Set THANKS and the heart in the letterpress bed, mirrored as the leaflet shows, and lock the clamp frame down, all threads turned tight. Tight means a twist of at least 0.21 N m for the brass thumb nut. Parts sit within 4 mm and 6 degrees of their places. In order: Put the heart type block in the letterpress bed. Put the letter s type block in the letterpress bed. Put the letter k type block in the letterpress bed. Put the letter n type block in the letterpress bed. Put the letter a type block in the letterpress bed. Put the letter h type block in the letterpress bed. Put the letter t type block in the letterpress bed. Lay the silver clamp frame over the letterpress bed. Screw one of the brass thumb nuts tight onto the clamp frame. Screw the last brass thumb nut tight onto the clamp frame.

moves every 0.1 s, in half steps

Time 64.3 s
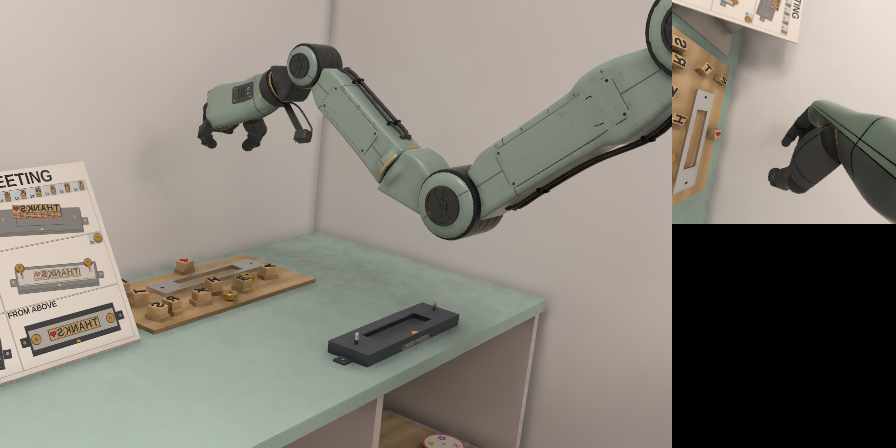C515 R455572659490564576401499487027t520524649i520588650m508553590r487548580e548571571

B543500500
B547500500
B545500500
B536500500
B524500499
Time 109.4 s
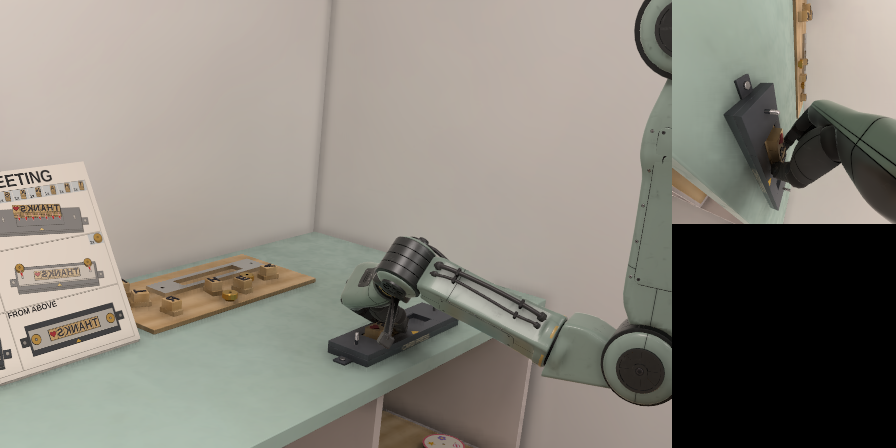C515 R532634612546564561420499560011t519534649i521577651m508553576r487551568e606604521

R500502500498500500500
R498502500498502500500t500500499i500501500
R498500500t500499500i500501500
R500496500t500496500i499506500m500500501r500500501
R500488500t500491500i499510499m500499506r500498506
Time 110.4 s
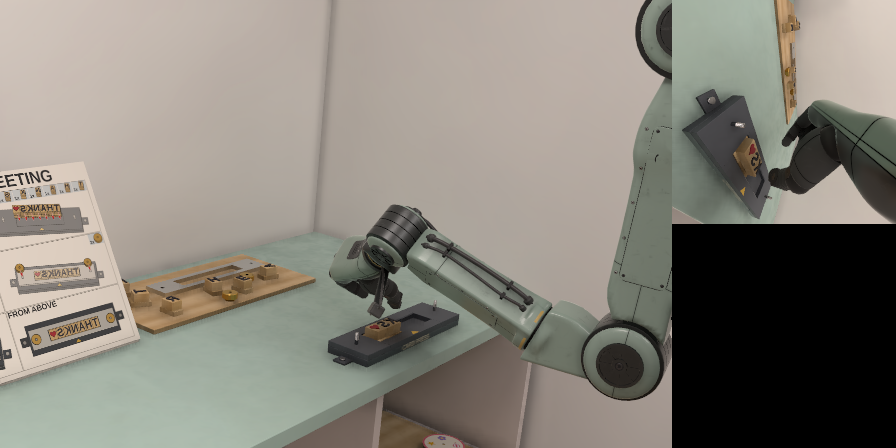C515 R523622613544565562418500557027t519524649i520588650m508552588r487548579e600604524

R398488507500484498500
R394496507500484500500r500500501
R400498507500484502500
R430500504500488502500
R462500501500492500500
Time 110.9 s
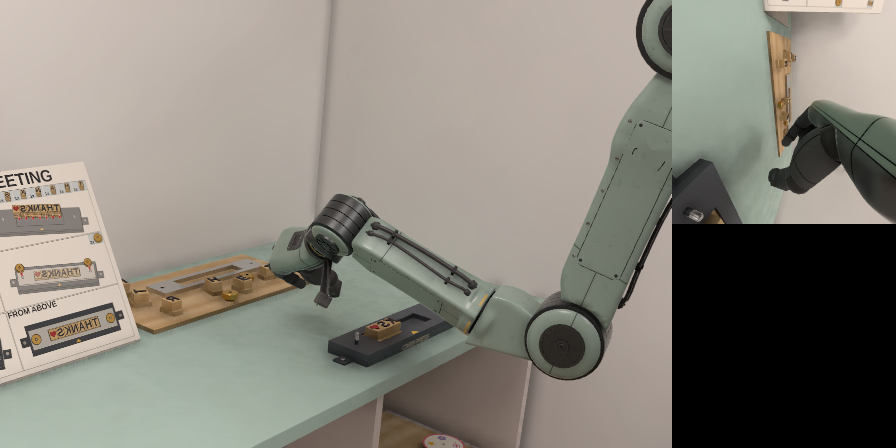C515 R499621615536564568412500547027t519524649i520588650m508552589r487548580e583602531

R484500501
hold
hold
hold
B504500500
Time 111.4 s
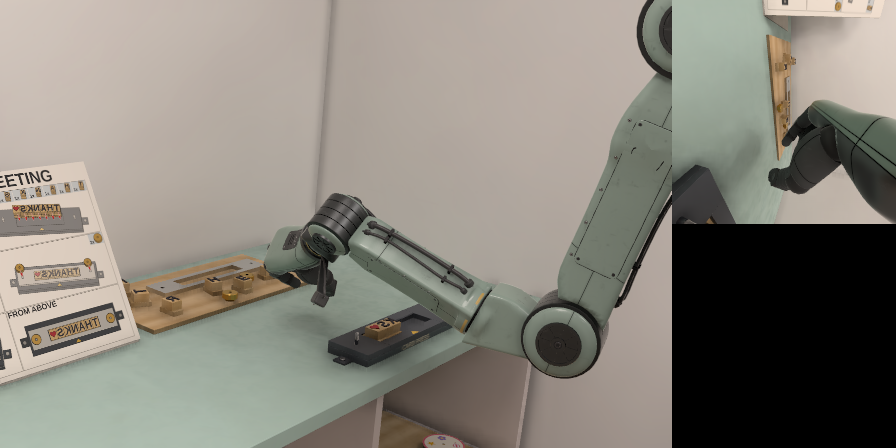C515 R498621615535564568411500546027t519524649i520588650m508552589r487548580e582602532

B515500500
B529500500
B539500500
B542500500
B538500500
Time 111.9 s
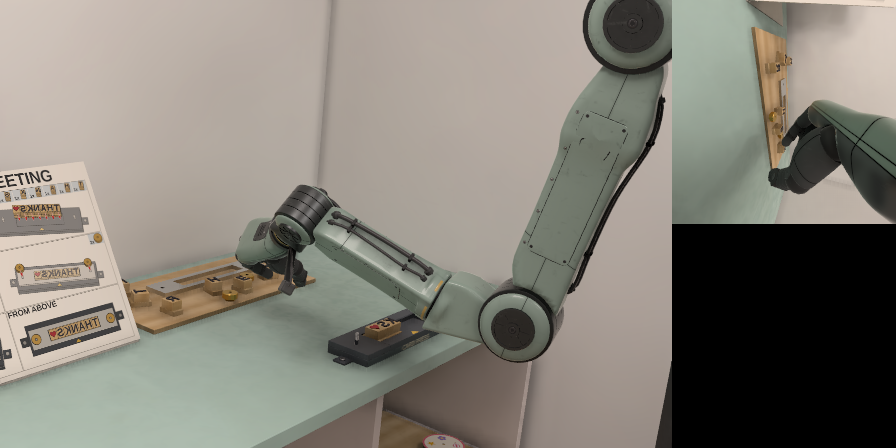C515 R483622627535564568411500546027t519524649i520588650m508552589r487548580e570602542

B527500501
R506496496500500502500 B513500501
hold
hold
hold
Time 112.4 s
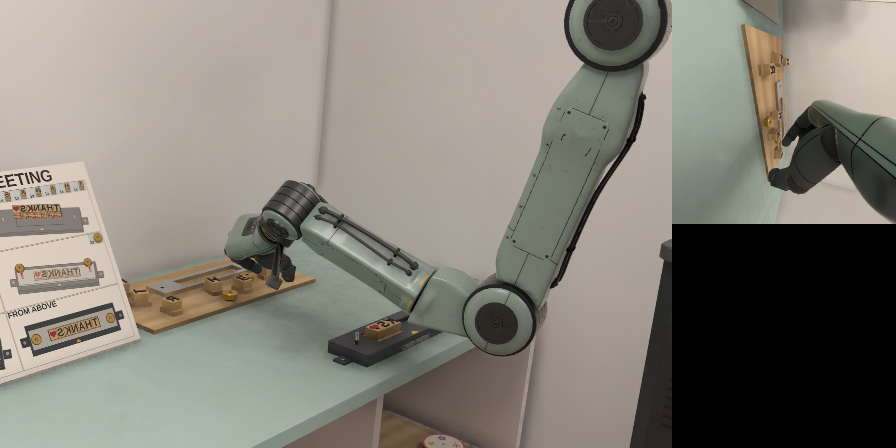C515 R480621629535565568411500546027t519524649i520588650m508552589r487548580e564602546

hold
R492500503496502502500
R482498504490504505500
R455496510475508514500
R425494520458512524500
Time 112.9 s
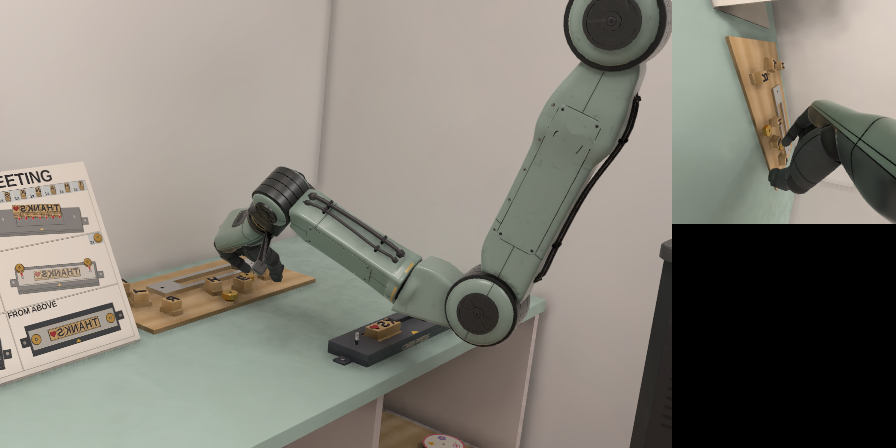C515 R473621631532576557413499550027t519524649i520588650m508552589r487548580e559600549

R402494528447516533500
R390494530441520539500
R388492530439520543500
R388492530440520547500
R392494529444520551500
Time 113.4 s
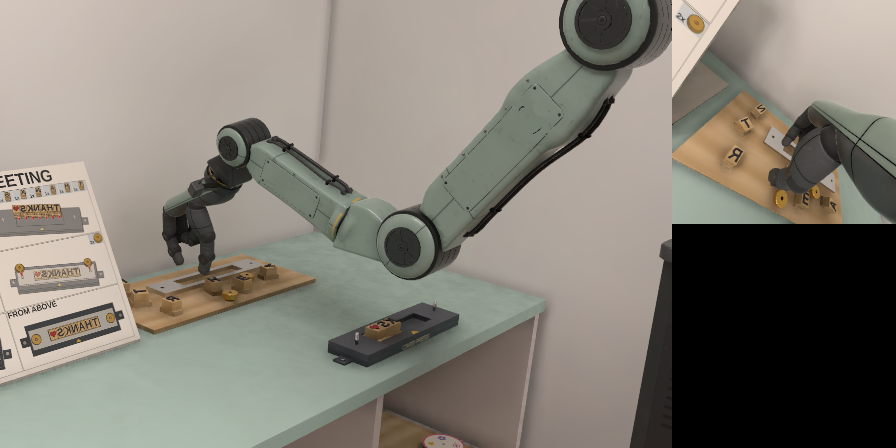C515 R441621636503600503424501565027t519524649i520588650m508552589r487548580e536586570

R400498527450520550500
R408502524454518548500
R419508521462516543500
R435516516469516537500
R459524510480512526500
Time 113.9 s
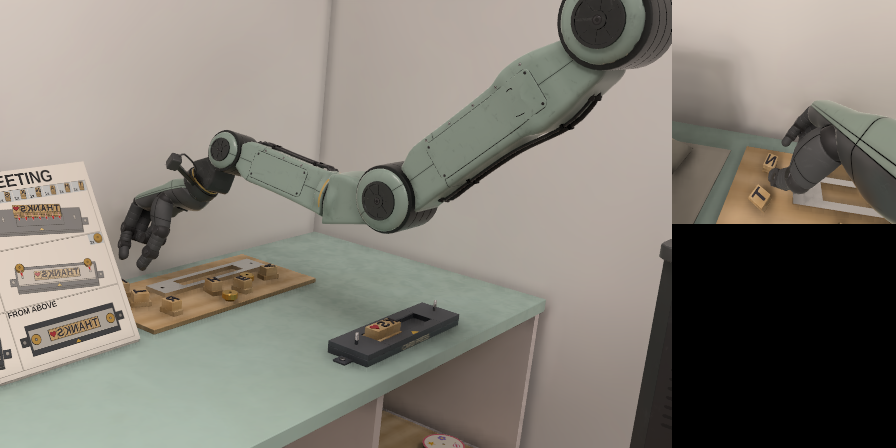C515 R417623640466589469435502576027t519524649i520588650m508552589r487548580e527573583

R482528506493506515500
R496524502499502506500
R500518498
R500508500
hold
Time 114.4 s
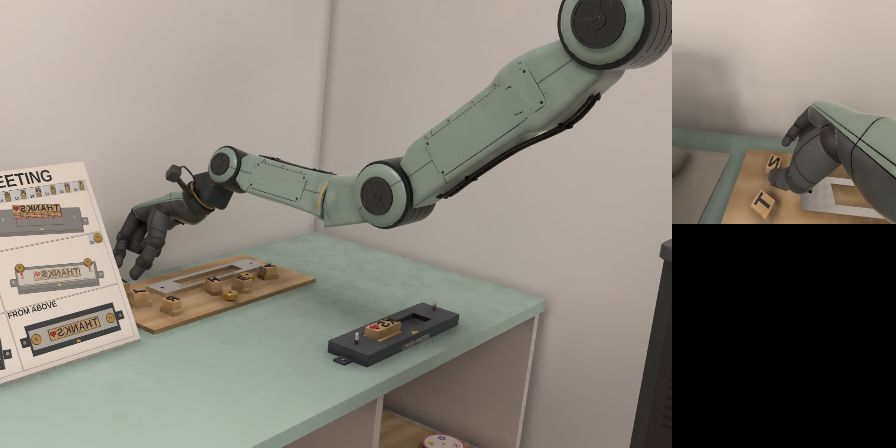C515 R416627641462586467436501577027t519524649i520588650m508552589r487548580e527572585

R500502500
hold
hold
R500504498t500501500
R499510494502500500500t500504500i500497500
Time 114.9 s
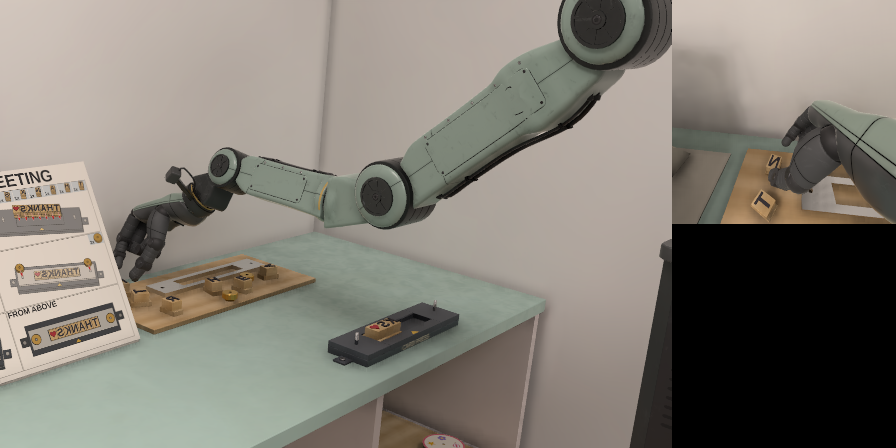C515 R416628641462587468436500577026t519525649i520588650m508552589r487548580e527572585

R497518492t500505500
R493522491i500497500
R493524491t500504500i500496500
R493522493t500504500
R496512496i500497500
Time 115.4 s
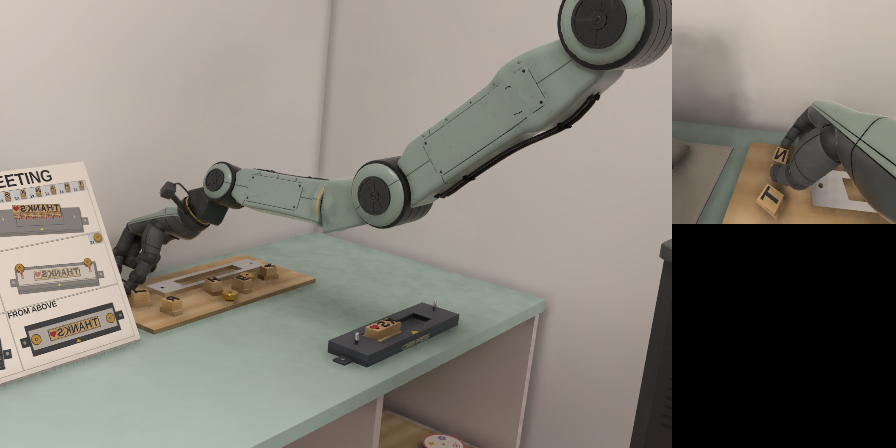C515 R414634638462587468436500577017t519531649i520583650m508552589r487548580e526571584

Rt500504500i500497500
R500500500t500504500i500497500
R500500500t500504500i500497500
R500498500t500504500i500496500
R500492500t500504500
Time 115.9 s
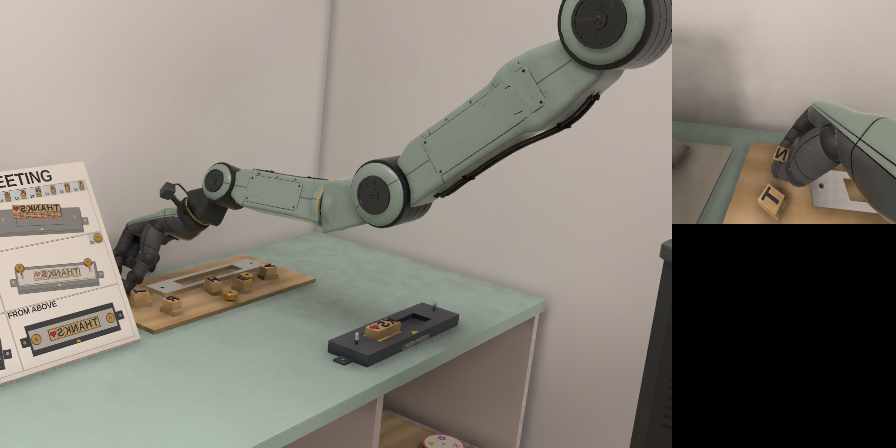C515 R414634638462587468436500577011t520536649i520580650m508552589r487548580e525571584

R500478500t500502499i500498499
R502464500t501509497i501491498m500500498r500500497
R508454499t501516495i502484496m500500496r500500496
R520454498500496500500t502518494i503483495
R548462498500490500500i503482495m500500496r500500496
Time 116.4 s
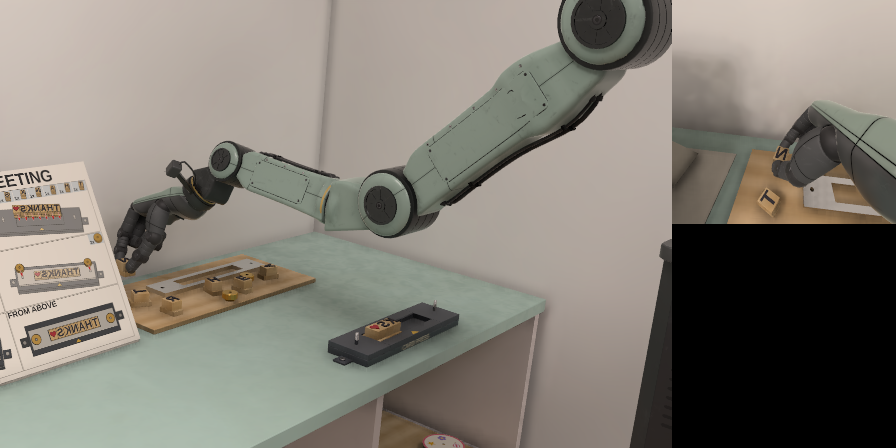C515 R417623638462587468435499576008t520538648i521578650m508552585r487548576e528574582

R580478497500484500500t502518495m500500496
R610492497498480500500m500500496r500500497
R630498495498474500500m500500496r500501497
R642502494498472500500
R644502494498472498500m500500496r500501497
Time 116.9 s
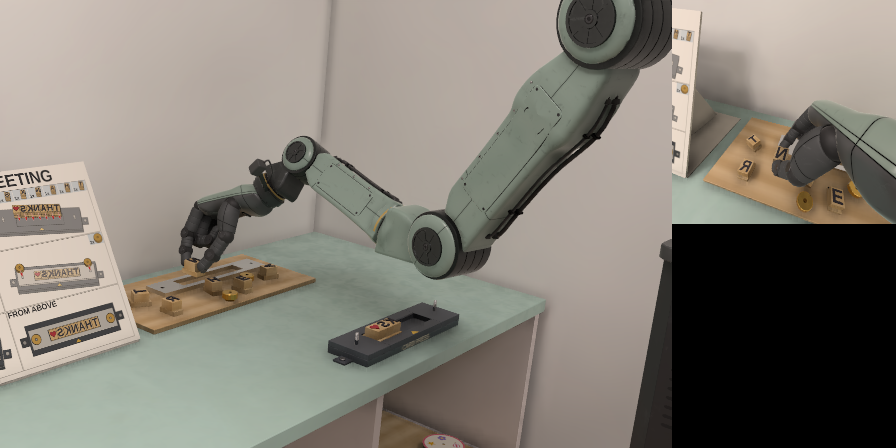C515 R451621636469587462421498561008t520538648i521578650m509552580r487549571e548588579

R642502494498472498500
R636502494498472498500m500501497r500501497
R616502494496476498500
R590500496496480498500
R556502497498486498500m500501499r500501499
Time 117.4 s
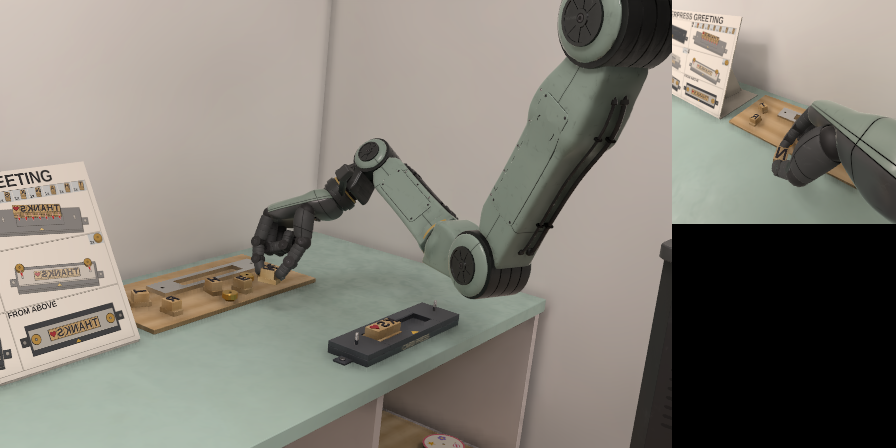C515 R482621635477587456410499544008t520538648i521578650m509553576r487550568e563594577

R528500500
R510500499498496498500
hold
hold
B499500500
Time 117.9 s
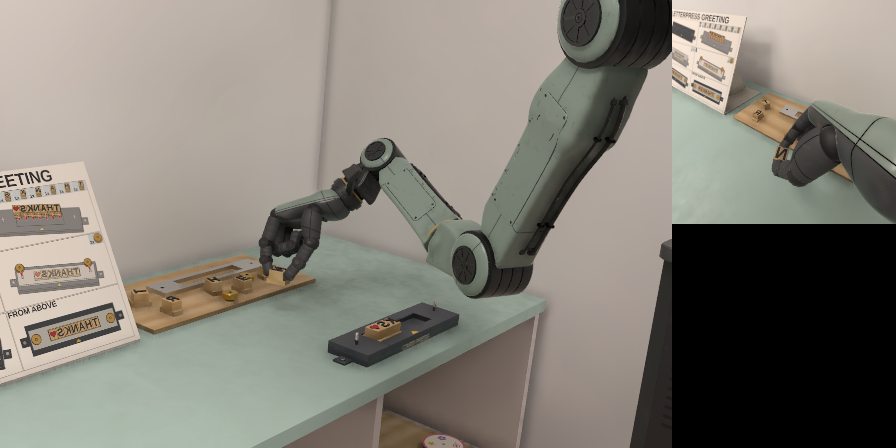C515 R484621634479587455409500542009t520538648i521578650m509554575r487551567e564594577

B491500500
B478500500
B468500500
R508494495 B466500500
B473500500
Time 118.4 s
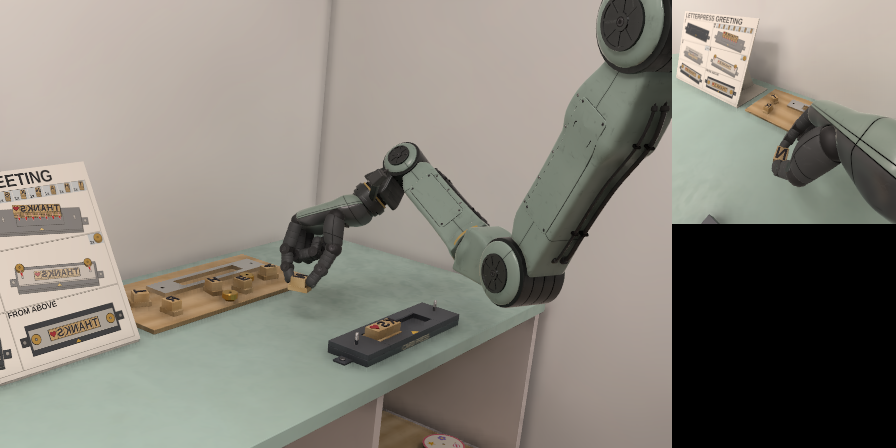C515 R495621625479587455409500541009t520538648i521578650m509554575r487551567e573594570

B487500500
hold
hold
hold
hold
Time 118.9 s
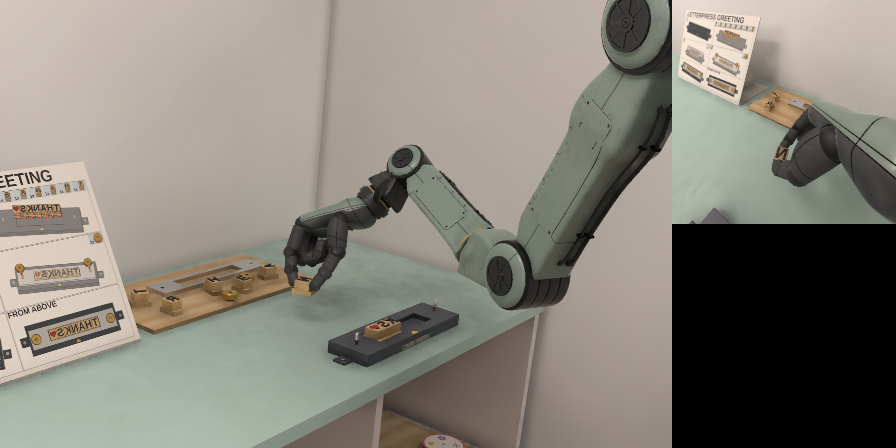C515 R496621625479587455409500541009t520538648i521578650m509554575r487551567e576594568

hold
hold
hold
R512500499500502500500
R532498495500504500500
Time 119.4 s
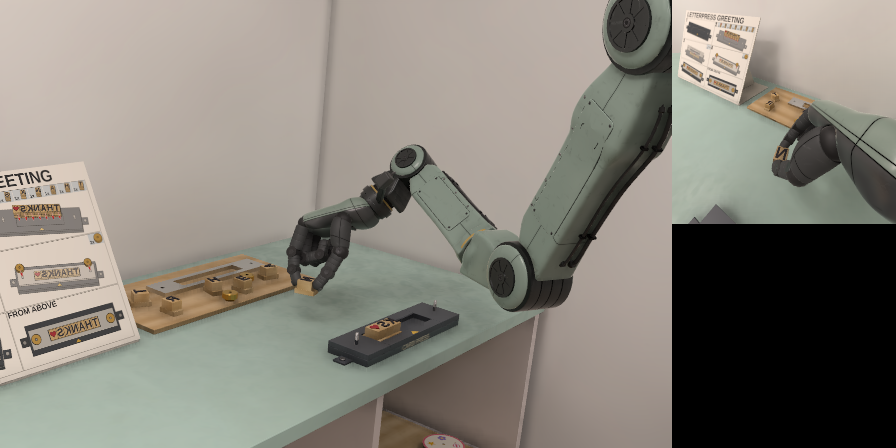C515 R498621624479587455409500542009t520538648i521578650m509554575r487551567e576594567

R566498492500510500500
R595500490500516500500
R615502488498518500500
R623502487498518500500t503517495
R615512488498518498500
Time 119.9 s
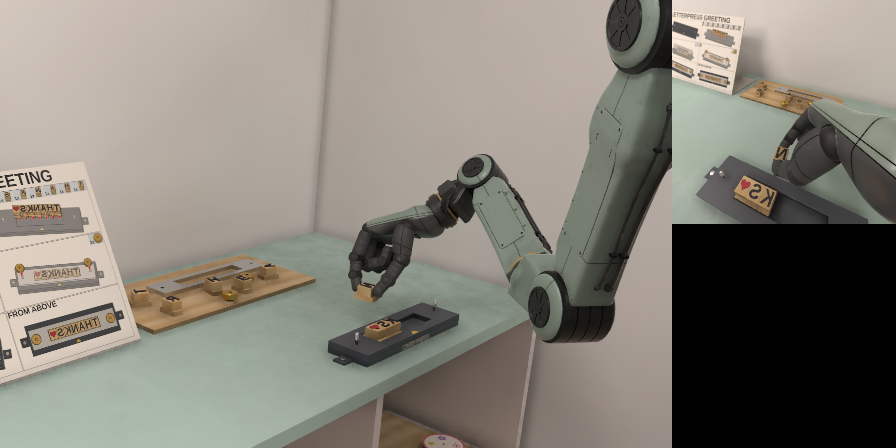C515 R526622622471587459417499556009t520538648i521578650m509554575r487551567e589601554

R597522490498516498500
R560530493
R526532496500502498500
R508524499
R502516500
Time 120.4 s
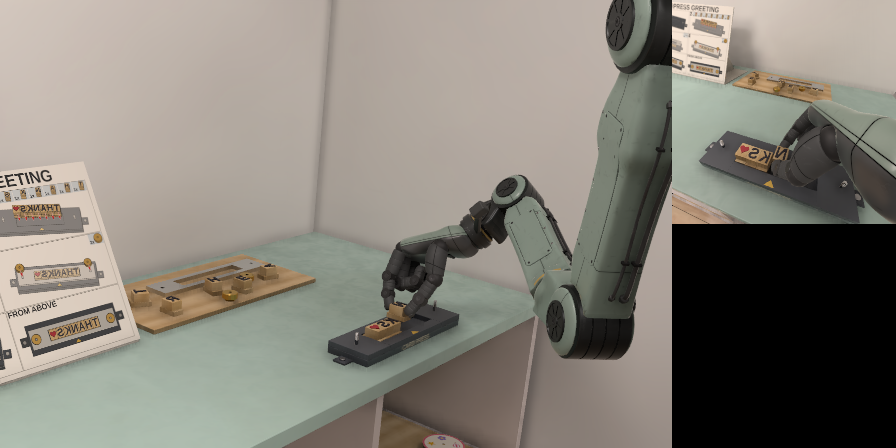C515 R537628620469587461421500561009t520538648i521578650m509554575r487551567e594603546

hold
R500502500
hold
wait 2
R500500498
R502500496
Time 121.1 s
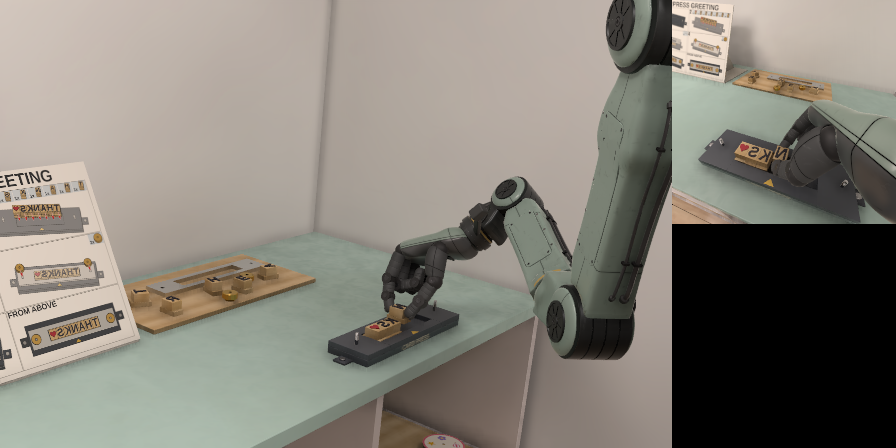C515 R537629620470587461421500561009t520538648i521578650m509554575r487551567e594603546

R501502494500502500500
R501506492
R501510494
R500516498
R500518500
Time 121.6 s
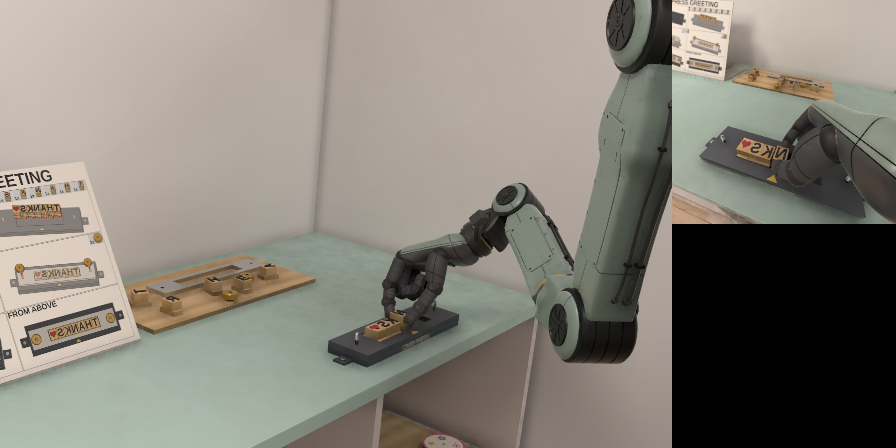C515 R538631619469587461421500562009t520538648i521578650m509554575r487551567e594603543

R500514500
R500508498
R498504496
R496504494
R495504492
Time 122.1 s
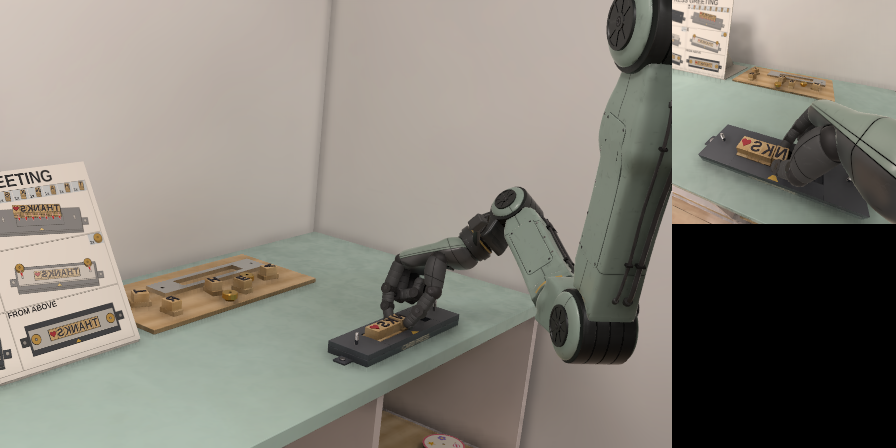C515 R537633619469587461421500562009t521538648i521578650m509554575r487551567e594603543

hold
hold
hold
Rt501508498i501491498
R500502500500498500500t499500500i500499500
Rt500499500i500501500
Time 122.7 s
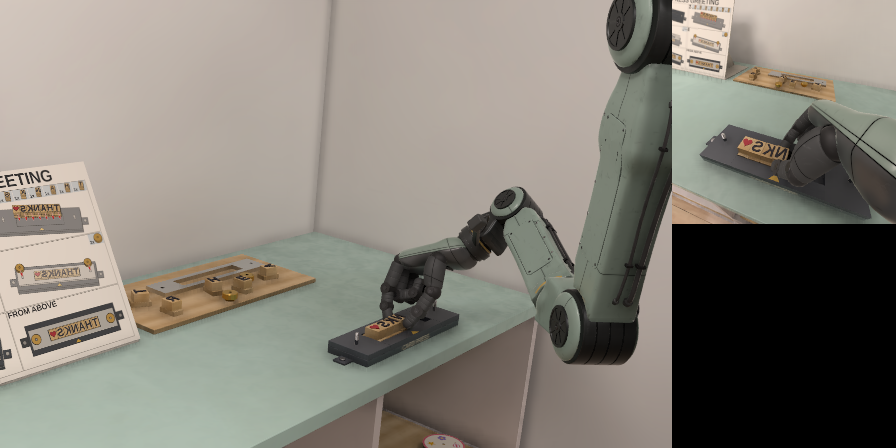C515 R537633618470587461421500561010t521538648i521579650m509554575r487551567e594603543

R500504498500502500500
Rt500499500i500501500
R500502498t500499500
R500496500t500494500i500504500m500500501r500500501
R500486500t499487500i499509499m500499506r500498506
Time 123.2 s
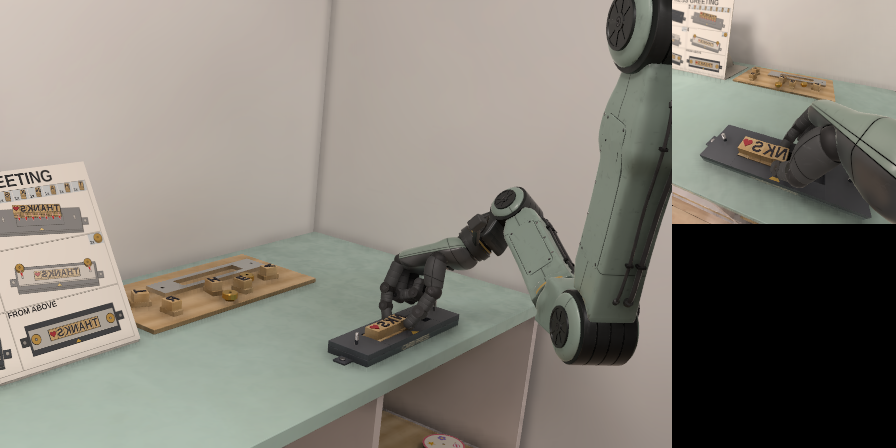C515 R537633618469587461421500562014t521535648i521582650m509554575r487551567e594603542

R500470500m500499507
R498460502500498500500t499493500i499504500m499500507r500499506
R487464511504492496500i500500501m499500507r500499507
R472474524511484491500m500499506
R448486545523468486500m500499505r500499504
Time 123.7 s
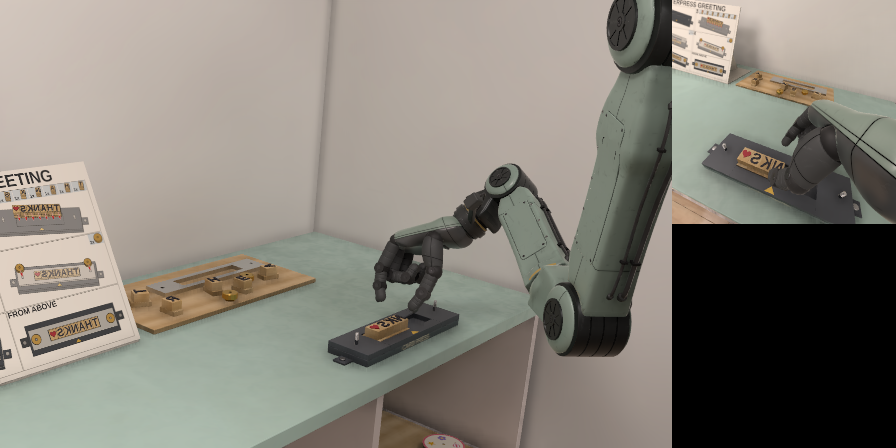C515 R534625621475589463418500557027t520524648i520589650m508553587r487548578e592602549

R425494563535454483500
R408496578547444482500r500500501
R399496587555436485500
R399496585557436491500
R409498580556440497500
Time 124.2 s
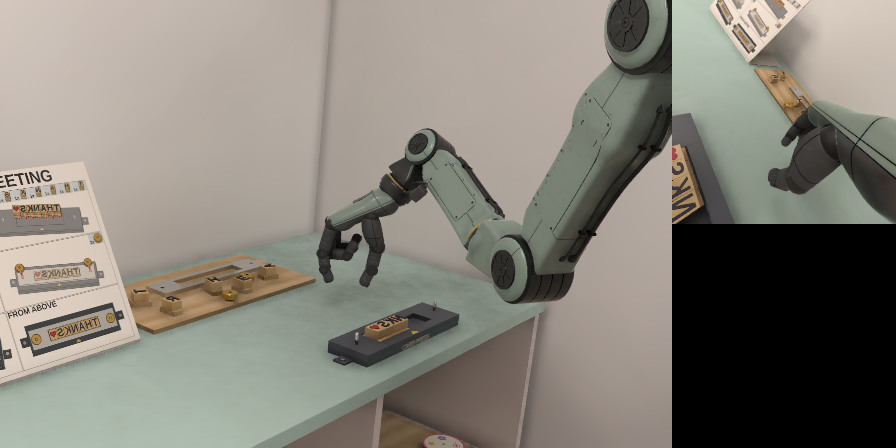C515 R511624643500600499400500506027t520524648i520588650m508552589r487548580e576592573

R418500575553444506500
R426502571549448512500
R430504568545450514500
R437502564542454517500
R445502559536458519500
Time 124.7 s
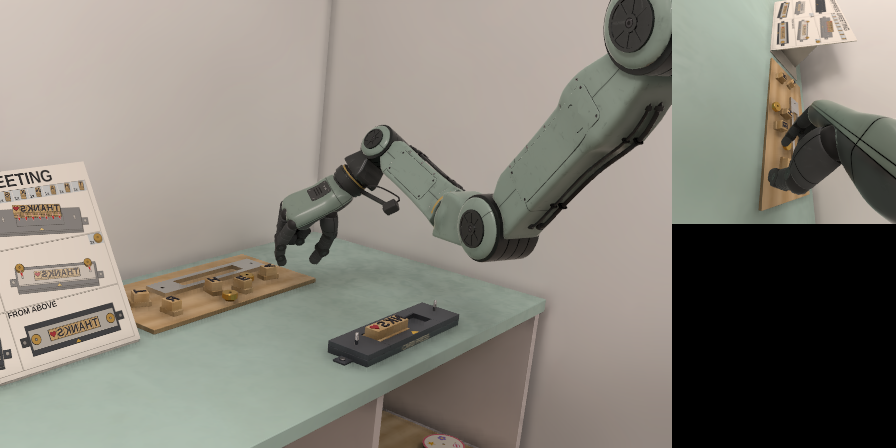C515 R489624664482591538410500457027t520524648i520588650m508552589r487548580e566581585

R451504556532462519500
R456506550526468518500
R465508539519474514500
R482512524513484511500
R495514510506492505500
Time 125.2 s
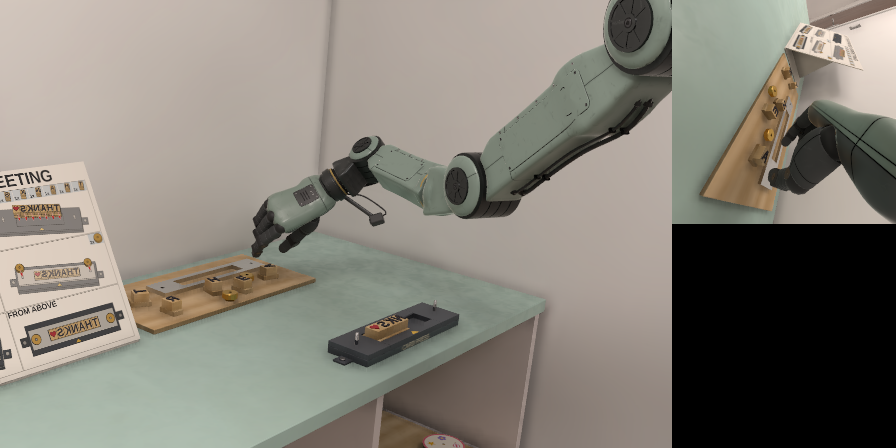C515 R477625676459578547425500434027t520524648i520588650m508552589r487548580e561568597

R500514504
R502508502
R502506500
hold
hold
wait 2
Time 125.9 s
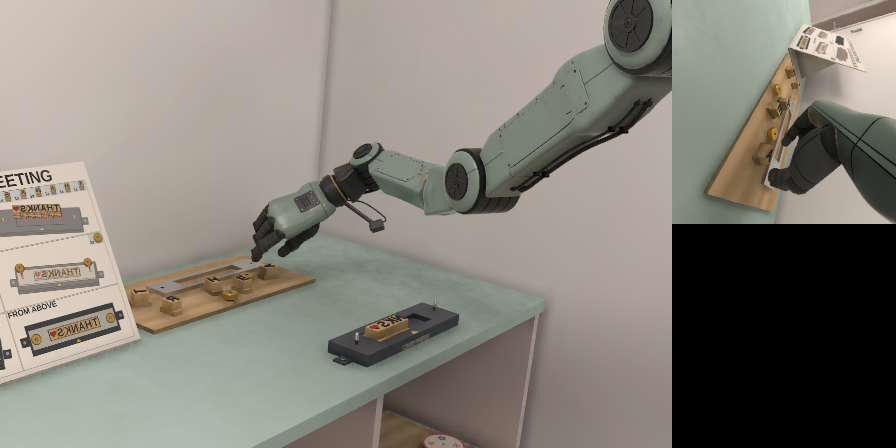C515 R477627677457577548426500433027t520524648i520588650m508552589r487548580e561567598

R500506500t500502500i500496499
R500510500500500502500t500504500i500494499
R500516498t500504500
R502524498t500504500i500497500
R500524498t500503500i500497500
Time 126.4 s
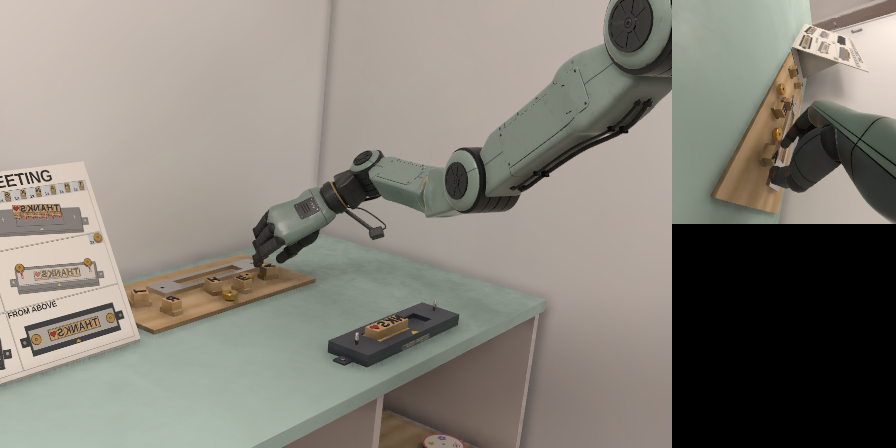C515 R477631677457576548426500433020t520528648i520583650m508552589r487548580e561567598

R500520500t500503500
R500512500t500503500i500497500
R500504500t500504500i500497500
Ri500497500
R500500500t499504500i500496500
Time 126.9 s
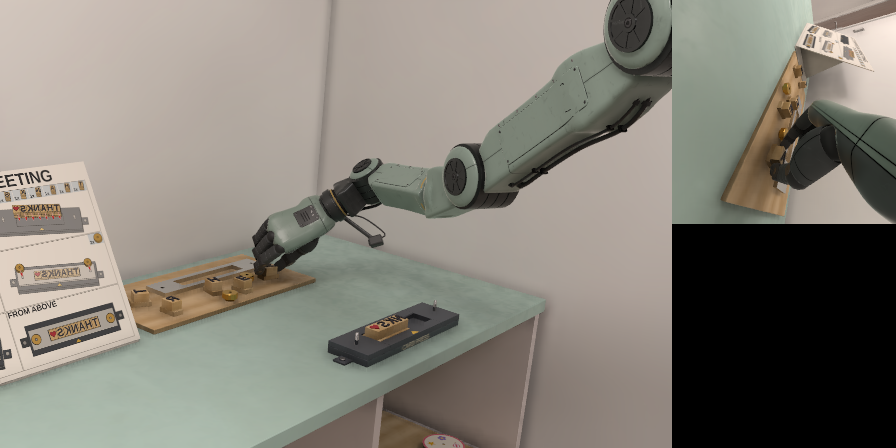C515 R477634677457576548426500433014t520533648i520579650m508552589r487548580e560566599

Rt499503500
R500496500t499504500i500496500
R500482500t501505499i501495499r500500499
R500468500t502512497i502488497m500500497r500500497
R502458498t503518494i503482494m500500496r500500496
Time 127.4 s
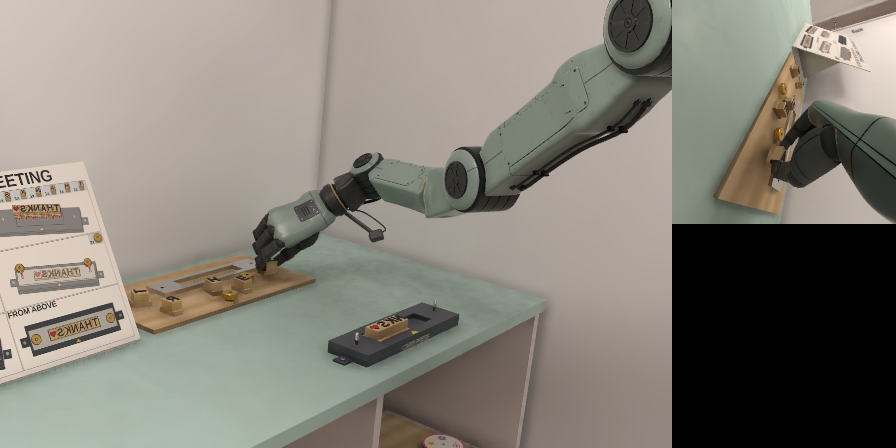C515 R477630677457576548426500433010t520536649i521577650m508552589r487548579e561567598

R505458494498504500500t502517495
R515468485498510500500t502518495i503481494m500500496r500500497
R524482478500516500500m500500496r500500497
R530490471500520500500m500500496r500500497
R533494465500524500500m500500496r500501497
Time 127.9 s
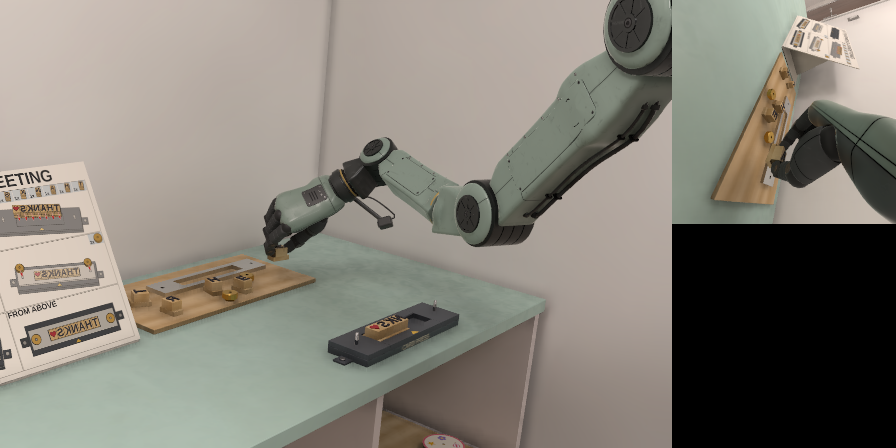C515 R482623672462577552419499442009t520536648i521576650m508552582r487548573e566579587

R537500463500526500500m500500496r500501497
R541502462500528500500
R543502460500530500500m500501497r500501497
R550502452500534500500
R556502445502538500500
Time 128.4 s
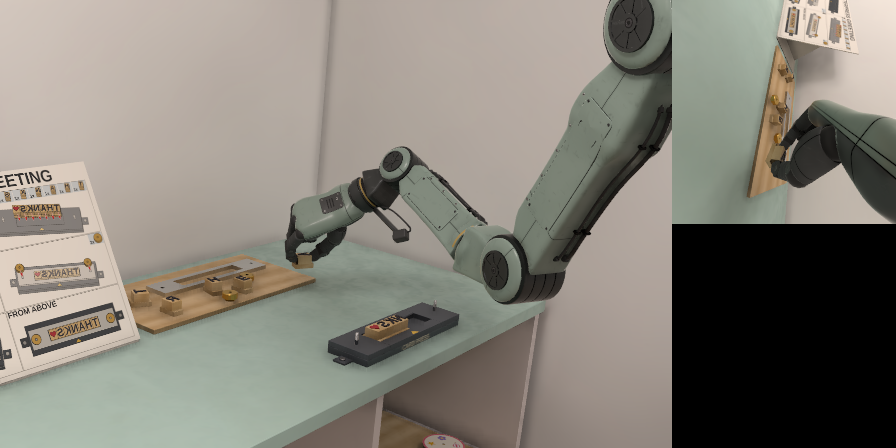C515 R495623661478577560406499467009t520536648i521576650m508553577r487550569e575594567

R559500443502542500500m500501499r499502499
R567500436500548498500
R576502427500552498500
R582502425500556498500
R582500425500558498500
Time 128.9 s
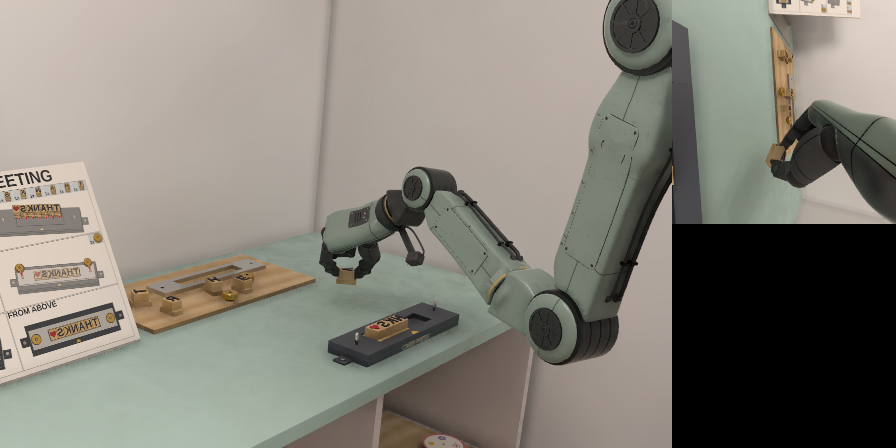C515 R516623643508577563401500513010t520536648i521576650m508554576r486552568e588603540

R580500427500556498500
R578502431502554498500
R573504438502550498500
R554510453500540498500
R535518469500526498500
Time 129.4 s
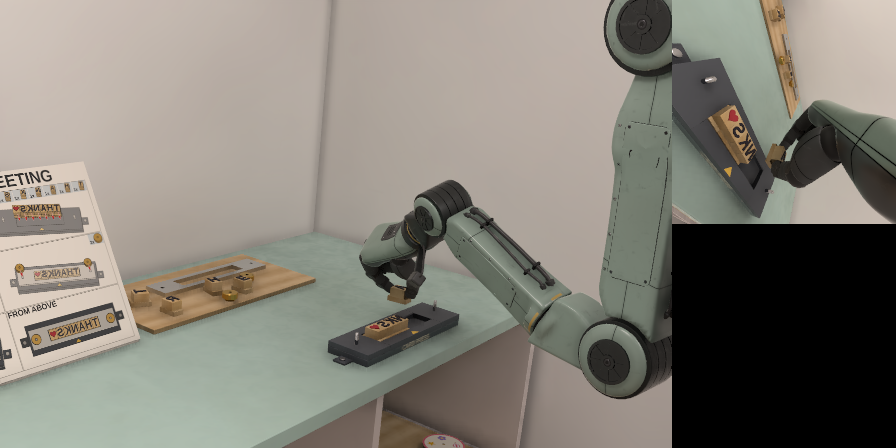C515 R537623625535577553417499556010t520536648i521576650m508554576r486552568e601604523

R517526485500514498500
R506528496
R502522500
R500514498
R500506498
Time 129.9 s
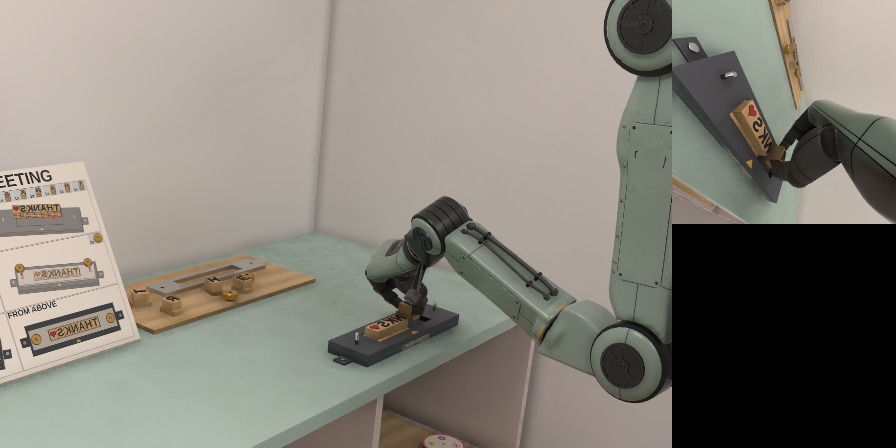C515 R540629623539577551421499561010t520536648i521576650m508554576r486552568e604604521

R500502500
hold
hold
hold
R498500498
hold
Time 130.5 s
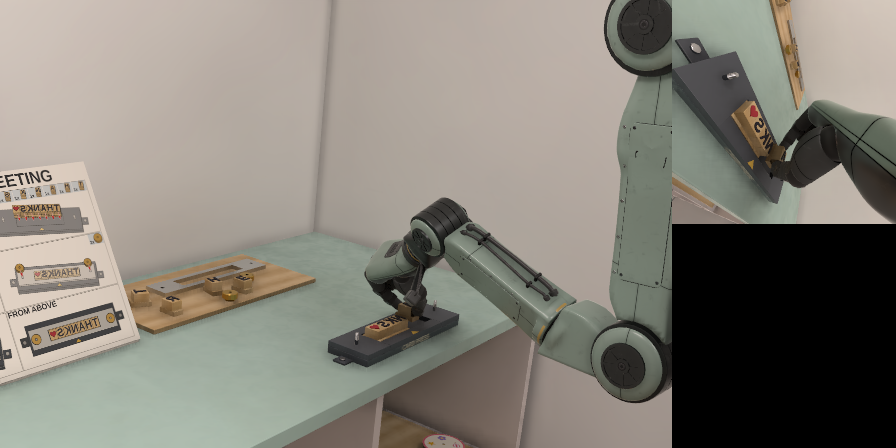C515 R539629622539577551421500561010t520536648i521576650m508554576r486552568e604604521

R498504496500502498500
R498510496
R500514498
R500516500t503519495i502482495
R500514500
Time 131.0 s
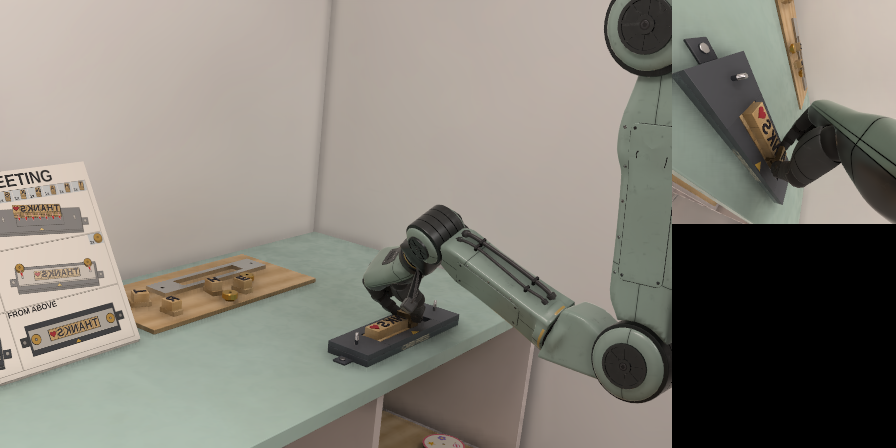C515 R539632622540577550422500562010t520537648i521577650m508554576r486552568e604604521

R500512500
R500508498
R498504496
R496504496
R496504494
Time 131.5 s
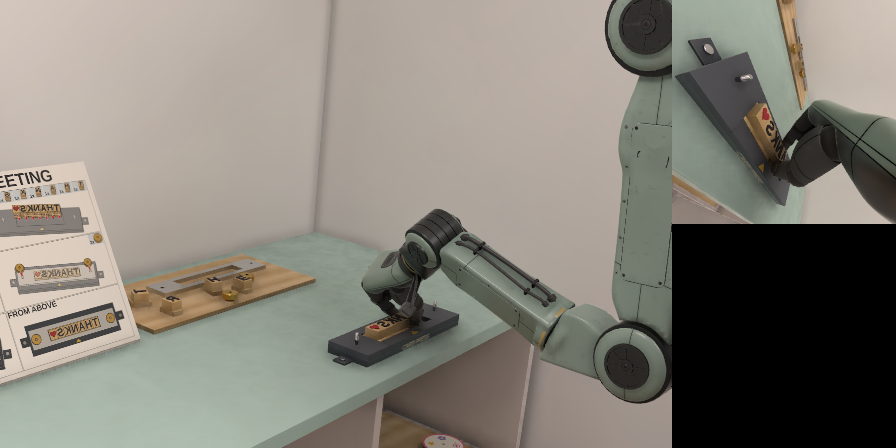C515 R539633621540576551422500562010t520537649i521577650m508554576r486552568e604604521

hold
hold
hold
R500504500498498500500t501509498i501491498
R502502500t500499500i500499500
Ri500501500
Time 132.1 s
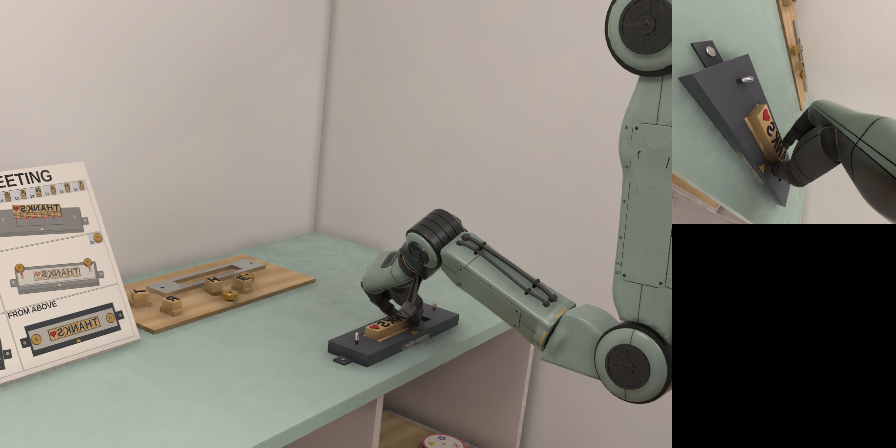C515 R538633621539577551421500561011t520536649i520577650m508554576r486552568e605604520

hold
Rt500500499i500501500
Ri500502500
R498498502t500495500i499506500m500500501r500500501
R498490502t500491500i499510499m500501504r500498505
R500474500t500490500i499510499m500498508r500499506
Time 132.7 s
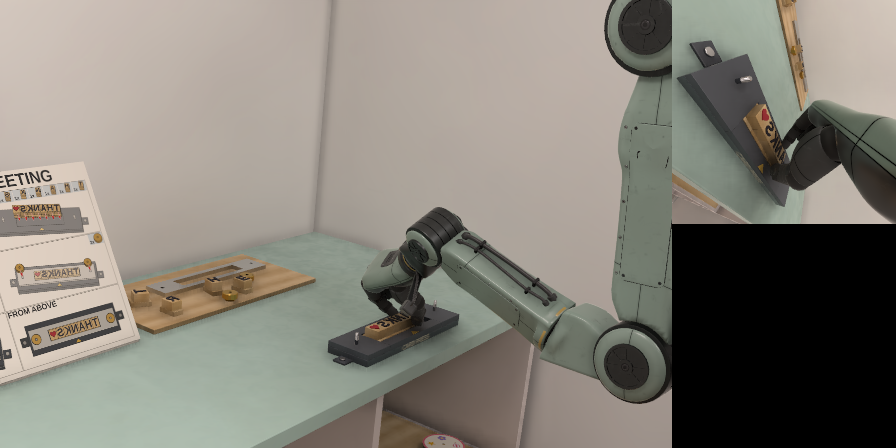C515 R538632621539577551421500561020t520530648i520584650m508554577r486551569e604604521

R498462500500502500500t500494500i500505500m500500507r500499506
R490462503i500501500m500500507r501499506
R479470508498502500500m500499506r501498505
R453484516498504502500i500499500r501498504
R430496524496506502500m500499503r500499502
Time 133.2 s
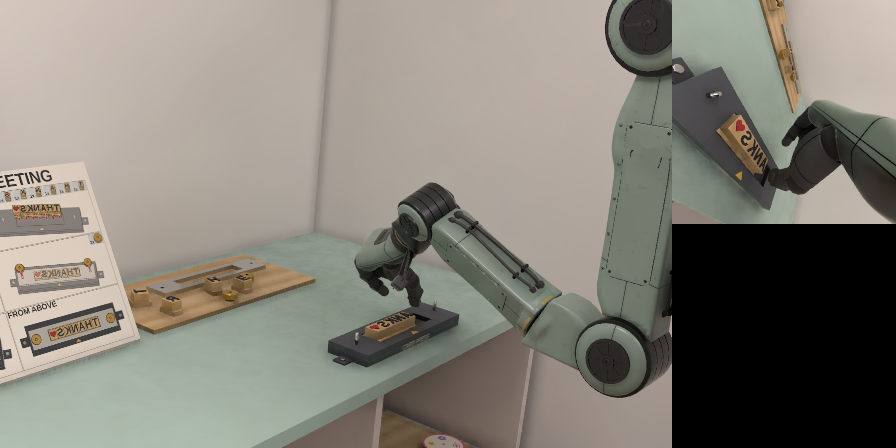C515 R535624622540577549422500562027t519524648i520588650m508553588r487549578e598604526

R405500534494508503500
R387498540494508504500
R377498541494510504500
R375498543495510506500
R377498541497508506500
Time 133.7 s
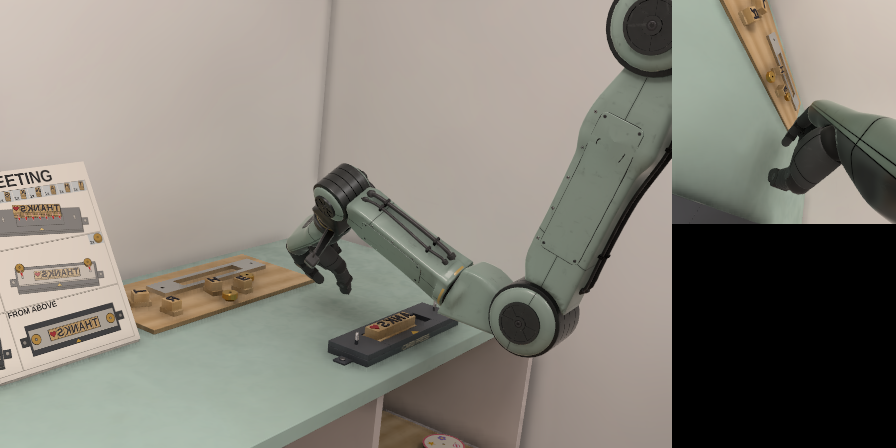C515 R503624633542581541429501570027t520524648i520588650m508552589r487548579e571600545

R385500538497508506500
R391500537497508506500
R401498535497506506500
R410498532497506508500
R418500527497506508500
